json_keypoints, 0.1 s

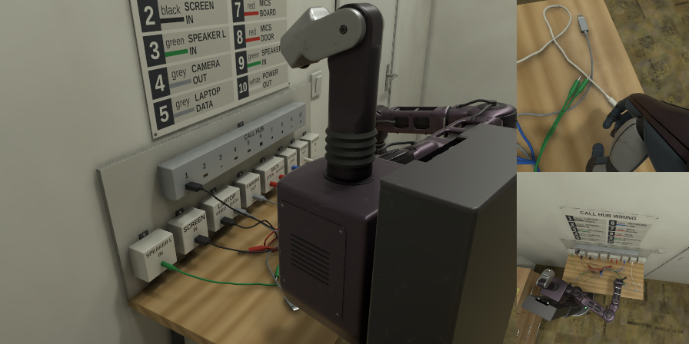R 335 -443 943, 52 41 -75, -55 -51 -66, 14, tips 14 21 90, 14 57 91, 5 37 62, -8 34 56, -18 33 50. Base. Camera -235 408 1422, 69 -60 -40, -67 -74 -5
{"arm": {"points": [271.6, -492.3, 1032.4, 343.7, -434.7, 953.9, 325.3, -451.8, 931.6], "thumb": [14.1, 21.1, 90.1], "index": [14.4, 57.4, 91.1], "middle": [5.5, 37.0, 62.4], "ring": [-8.4, 34.2, 55.5], "little": [-17.7, 32.7, 49.8]}, "base": [0.0, 0.0, 0.000]}

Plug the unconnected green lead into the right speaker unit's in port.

{"arm": {"points": [254.2, -504.7, 1047.0, 323.6, -473.8, 952.6, 299.3, -489.5, 935.6], "thumb": [14.0, 21.0, 90.1], "index": [14.3, 57.5, 91.2], "middle": [5.5, 37.1, 62.5], "ring": [-8.3, 33.8, 55.5], "little": [-17.6, 33.2, 49.2]}}
